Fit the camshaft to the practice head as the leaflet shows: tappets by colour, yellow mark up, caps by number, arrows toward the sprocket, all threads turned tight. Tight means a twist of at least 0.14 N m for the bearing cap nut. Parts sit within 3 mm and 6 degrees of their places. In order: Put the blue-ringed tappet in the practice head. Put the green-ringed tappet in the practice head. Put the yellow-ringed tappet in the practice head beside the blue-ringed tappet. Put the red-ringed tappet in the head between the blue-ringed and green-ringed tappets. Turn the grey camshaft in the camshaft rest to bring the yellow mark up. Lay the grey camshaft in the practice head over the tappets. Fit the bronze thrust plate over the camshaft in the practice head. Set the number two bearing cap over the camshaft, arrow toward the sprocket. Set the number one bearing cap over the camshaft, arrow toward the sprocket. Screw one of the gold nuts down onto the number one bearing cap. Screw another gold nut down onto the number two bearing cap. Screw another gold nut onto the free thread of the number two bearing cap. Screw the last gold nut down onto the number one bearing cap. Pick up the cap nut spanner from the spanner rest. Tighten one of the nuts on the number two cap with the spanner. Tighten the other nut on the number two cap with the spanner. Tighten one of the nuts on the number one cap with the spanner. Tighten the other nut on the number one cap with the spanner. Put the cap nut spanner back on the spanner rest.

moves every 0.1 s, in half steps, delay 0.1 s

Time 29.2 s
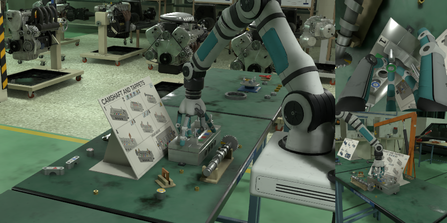C517 R526650663500600500423500564023t500480646i590471645m511516646r488516646l400468640e569521598

Rm500500499r500501500
Rt500500499m501500499
Rt500497499m502502499r499502499
R503492499t500492500i507498496m505506500r496506499l496499497
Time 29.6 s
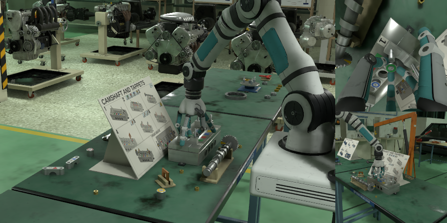C517 R526650663500600500423500564027t500479645i592471645m512518646r487517646l400468640e569521598

R503482499t500492501i512496492r496506500l493498495
R501462498t500495501i516495489m503504501l493498494
R500442496i512496491l493498494
R499424487501500503500i510496492l493497494
